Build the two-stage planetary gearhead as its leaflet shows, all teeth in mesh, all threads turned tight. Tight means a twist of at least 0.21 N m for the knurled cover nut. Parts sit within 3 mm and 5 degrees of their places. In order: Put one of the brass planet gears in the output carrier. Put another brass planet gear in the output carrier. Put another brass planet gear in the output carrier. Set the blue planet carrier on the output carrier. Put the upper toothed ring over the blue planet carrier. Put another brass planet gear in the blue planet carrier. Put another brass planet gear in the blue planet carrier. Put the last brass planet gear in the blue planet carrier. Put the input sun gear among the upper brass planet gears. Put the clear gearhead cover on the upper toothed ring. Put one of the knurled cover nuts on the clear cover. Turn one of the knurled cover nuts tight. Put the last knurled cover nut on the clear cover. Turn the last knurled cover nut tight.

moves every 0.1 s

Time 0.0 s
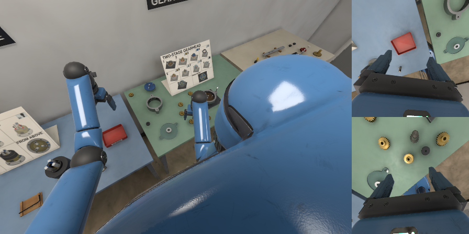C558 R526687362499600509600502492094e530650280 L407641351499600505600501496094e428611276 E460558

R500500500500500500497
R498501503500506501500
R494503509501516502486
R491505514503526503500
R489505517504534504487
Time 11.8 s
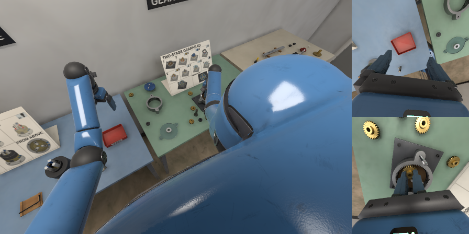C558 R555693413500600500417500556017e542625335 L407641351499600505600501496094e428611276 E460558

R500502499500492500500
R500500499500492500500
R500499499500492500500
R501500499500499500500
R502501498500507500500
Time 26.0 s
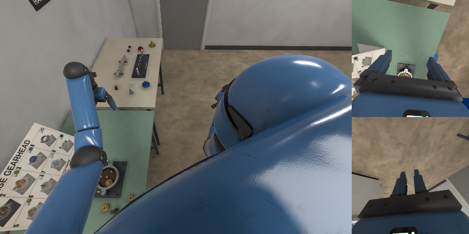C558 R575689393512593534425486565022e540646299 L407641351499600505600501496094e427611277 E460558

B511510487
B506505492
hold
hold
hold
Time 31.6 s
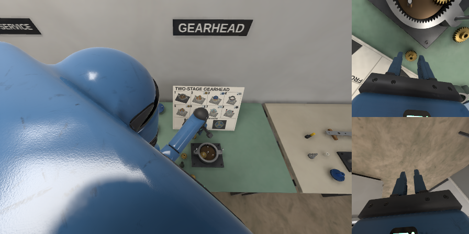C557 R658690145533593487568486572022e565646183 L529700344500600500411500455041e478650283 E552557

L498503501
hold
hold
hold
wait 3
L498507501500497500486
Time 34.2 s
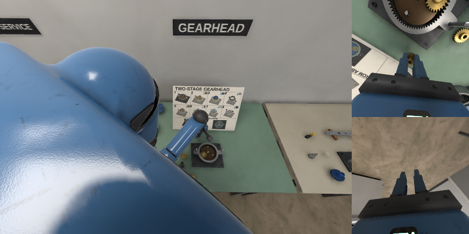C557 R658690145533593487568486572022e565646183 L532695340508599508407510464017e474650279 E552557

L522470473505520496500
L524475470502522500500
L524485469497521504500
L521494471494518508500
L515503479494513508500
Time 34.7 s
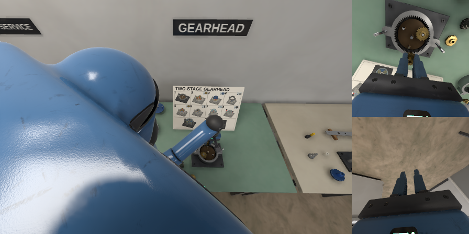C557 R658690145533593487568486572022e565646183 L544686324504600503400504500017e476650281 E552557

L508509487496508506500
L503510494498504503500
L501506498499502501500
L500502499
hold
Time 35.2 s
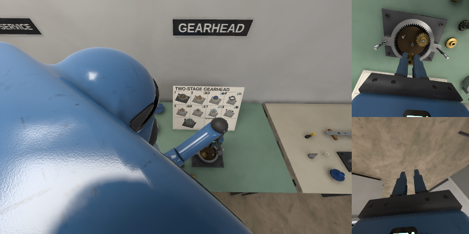C557 R658690145533593487568486572022e566646184 L545689322500600500400500506017e479650282 E552557

L500500500
hold
hold
hold
hold
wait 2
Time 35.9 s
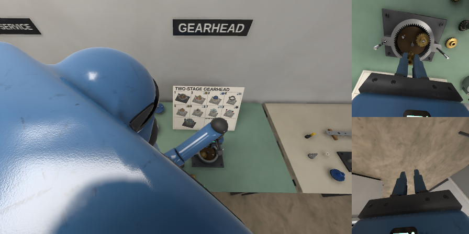C557 R658690145533593487568486572022e565646183 L545689322500600500400500506017e479650282 E552557

L500501500500501500500
L499503499500504500500
L499505499500506500500
L499505499500506500500
L499505498500506500500
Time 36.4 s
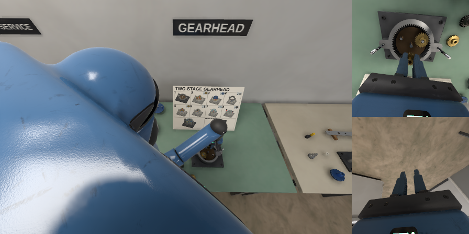C557 R658690145533593487568486572022e565646183 L545692322500600500401500515017e478650282 E552557

L499505499
L500505500
L500503500500498500500
L500501500500495500500
L500501500500493500500
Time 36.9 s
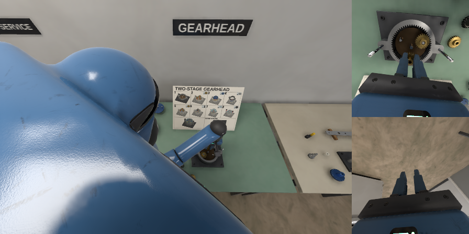C557 R658690145533593487568486572022e565646184 L545694322500600500401500513017e478650281 E552557

L500501500500492500500
L500501500500492500500
L500501500500492500500
L500500500500492500500
L499500500500492500500
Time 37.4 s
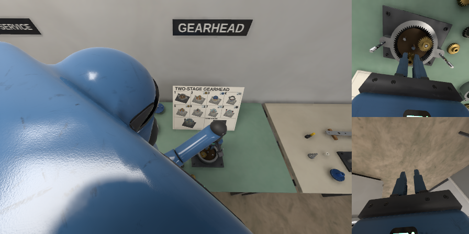C557 R658690145533593487568486572022e565646183 L545694321501600500400501497017e477650281 E552557

L499500500500497501500
L498501500500505501500
L498502500500508500500
L498504500500505500500
L499505500
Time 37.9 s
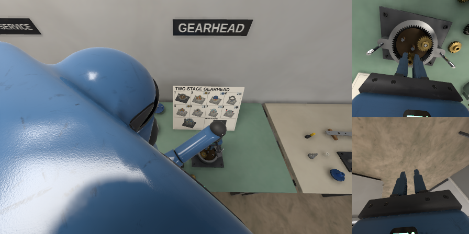C557 R658690145533593487568486572022e565646183 L545695321500600500400500503017e477650281 E552557

L499505500500501501500
L499505500500501500500
L499505500500501500500
hold
hold
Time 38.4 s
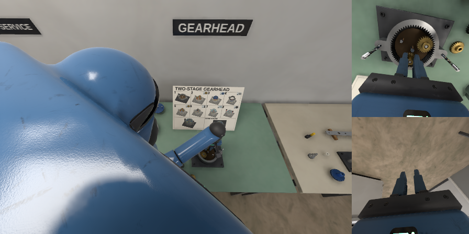C557 R658690145533593487568486572022e565646183 L545698322500600500400500505017e477650281 E552557

L500500500500500500510
L500500500500500500506
hold
hold
hold
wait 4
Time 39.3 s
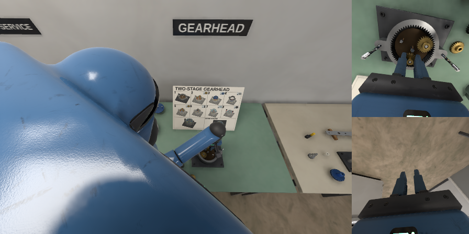C557 R658690145533593487568486572022e565646183 L545698321500600500400500505023e477650281 E552557

hold
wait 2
L499493500
L497487501
L487484509500500499500
L475484518501500498503
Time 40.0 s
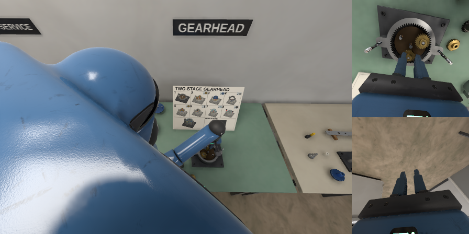C557 R658690145533593487568486572022e565646183 L543693323501600500400501505023e476650281 E552557

L463485527503500497500
L455485533505500496505
L451485535506500497500
L450486535507500498508
L449488536506500500500
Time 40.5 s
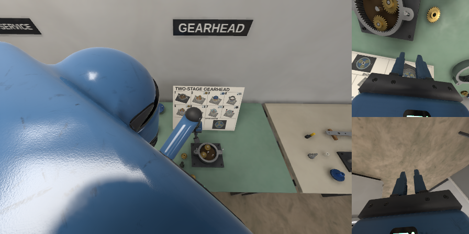C557 R658690145533593487568486572022e566646183 L519685340508599509400507505031e470650273 E552557

L449489536505500502503
L449490536504500503500
L448492536503500504503
L447493536502500504500
L447494536501500504500
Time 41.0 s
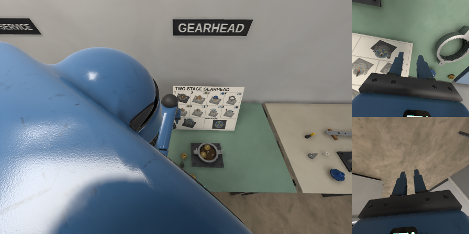C557 R658690145533593487568486572022e565646183 L491680360504599514400503506037e474650278 E552557

L446495536501500504500
L447496536501500504503
L447498537501500504500
L447501537
L447504535499499503500
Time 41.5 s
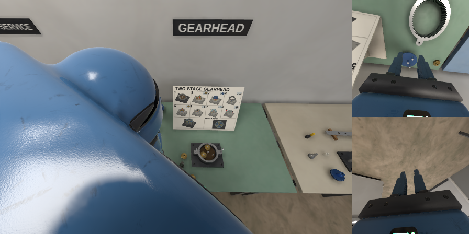C557 R658690145533593487568486572022e565646183 L462679379499599515400498506040e472649296 E552557

L447506535498499503500
L449510534496500501500
L451516533493500500500
L454524530493500499500
L460530526493500499500
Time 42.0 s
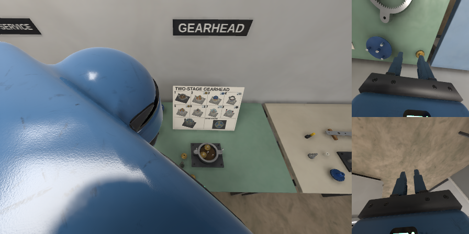C557 R658690145533593487568486572022e565646183 L437685396498600507400498506040e461640319 E552557

L471531519495500499500
L482528512497500500500
L491521506
L497514503
L499507501
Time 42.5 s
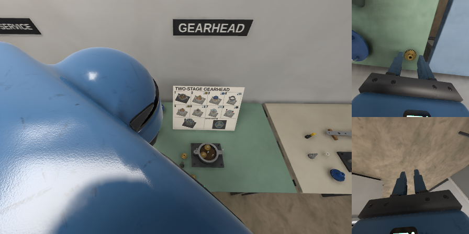C557 R658690145533593487568486572022e566646183 L425700403500600500400500506040e455633329 E552557

hold
hold
hold
hold
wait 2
L500506502500494499487
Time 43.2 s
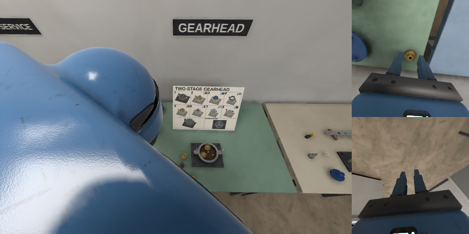C557 R658690145533593487568486572022e565646183 L425701403500600500400500506040e455633329 E552557

L500512503500488499500
L500514501500491500500
L500513500
L500508500
hold
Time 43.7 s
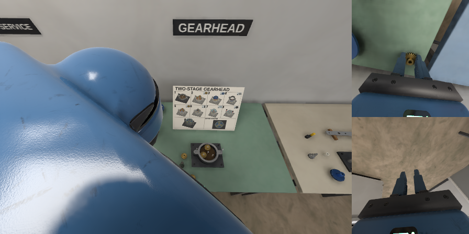C557 R658690145533593487568486572022e565646183 L425707404500600500400500494027e454631331 E552557

L500500500500500500482
hold
hold
hold
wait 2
L500496500
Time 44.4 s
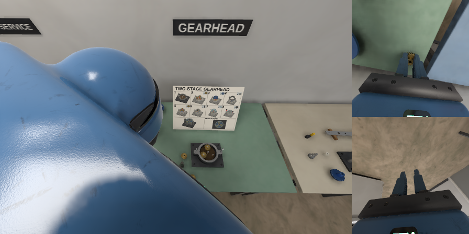C557 R658690145533593487568486572022e565646183 L425707404500600500400500494017e454631331 E552557

L500491500
L504481497501503500500
L510471493502507501500
L519466486503512501500
L528465480504516502500
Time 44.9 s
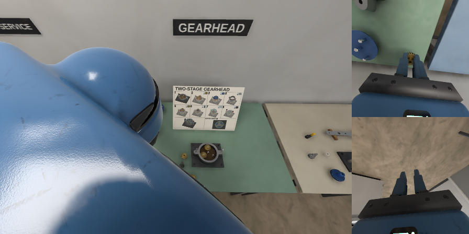C557 R658690145533593486568486572022e566646183 L431693399499600504400499508017e458637324 E552557

L535469475505518503500
L539475473505519503500
L541482471505521502500
L541486471504521502500
L542489470503521502500
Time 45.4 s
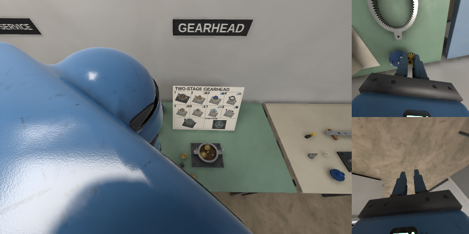C557 R658690145533593487568486572022e565646183 L450682386497599514409491540017e469647303 E552557

L543491469502522502500
L543494469500523502500
L544496469499523501500
L544497469499522501500
L543498469499523501500
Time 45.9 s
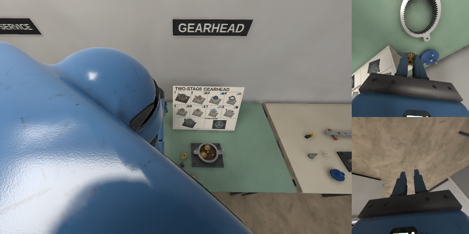C557 R658690145533593487568486572022e565646183 L476679367500599516436487576017e474650285 E552557

L543499468499523501500
L543500468499523500500
L543501469499523500500
L543502469499523500500
L544503468500523500500
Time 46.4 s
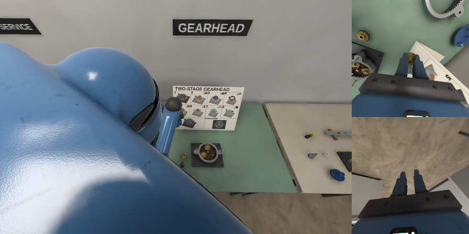C557 R658690145533593487568486572022e565646184 L497679352504599514470488595017e472650273 E552557

L544504468500523500500
L543505468499522500500
L543506468498522500500
L543506468497522501500
L543507467496521502500
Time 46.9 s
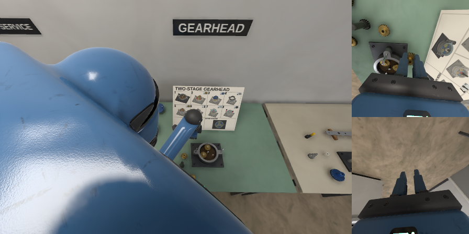C557 R658690145533593487568486572022e565646184 L521682334507599510511489599017e467650271 E552557

L543508467495520503500
L543509467495520504500
L542509468496519504500
L539510470497517504500
L531509476498514503500
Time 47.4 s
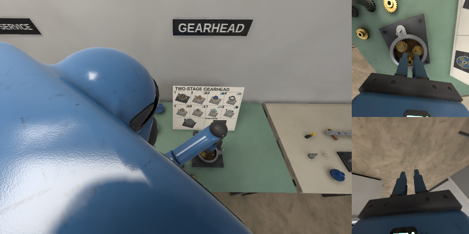C557 R658690145533593487568486572022e565646183 L543687317501600502546498589017e475650280 E552557

L522507484498510501500
L513505491499506500500
L506503495500504500500
L503501498
hold
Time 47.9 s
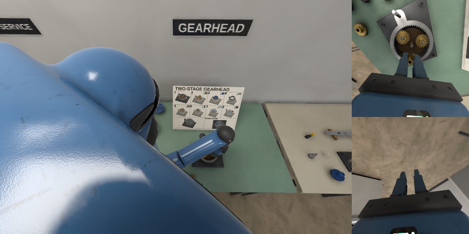C557 R658690145533593487568486572022e565646183 L550689312500600500556500583017e479650281 E552557

hold
hold
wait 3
L499501500500502500500
L500503500500505500500
L500505500500507500500
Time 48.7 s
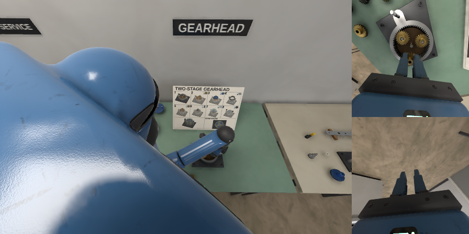C557 R658690145533593487568486572022e565646183 L550690312500600500559500581017e479650281 E552557

L500505500500508500500
L500505500500507500500
L500505500
L500505500
L500503500500498500500
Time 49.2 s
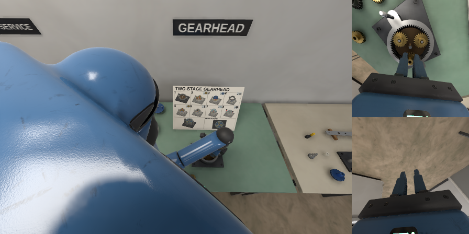C557 R658690145533593487568486572022e565646183 L550693312500600500566500575017e478650281 E552557

L499501500500495500500
L499501499500492500500
L500501499500492500500
L500501500500492500500
L500501500500492500500
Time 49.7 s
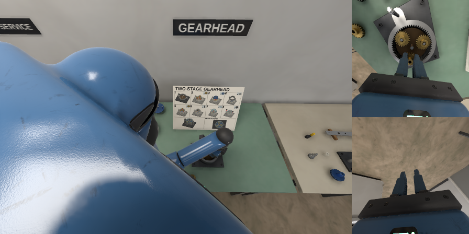C557 R658690145533593487568486572022e566646183 L550694312500600500556500583017e478650281 E552557

L500500500500492500500
L500500500500492500500
L501500501500498500500
L501501502500506500500
L501503501500508500500
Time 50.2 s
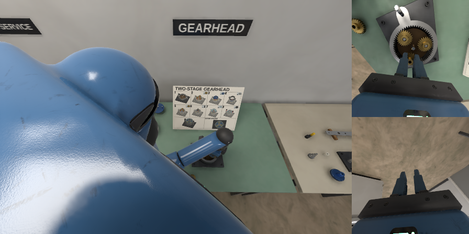C557 R658690145533593487568486572022e566646184 L550694312499600499552501586017e478650281 E552557

L501504501
L500504501501502499500
L500505500
L500505500500501500500
L500505500
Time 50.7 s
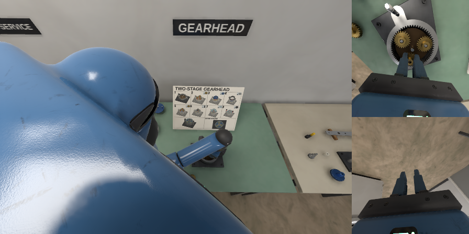C557 R658690145533593487568486572022e566646184 L550697312500600500556500583017e478650281 E552557

L500503500500501500500
hold
hold
L500500500500500500510
L500500500500500500505
hold
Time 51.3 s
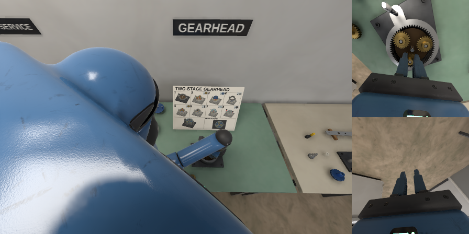C557 R658690145533593487568486572022e565646183 L550698312500600500557500582017e478650281 E552557

hold
hold
hold
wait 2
L500493500
L498485500500499500500
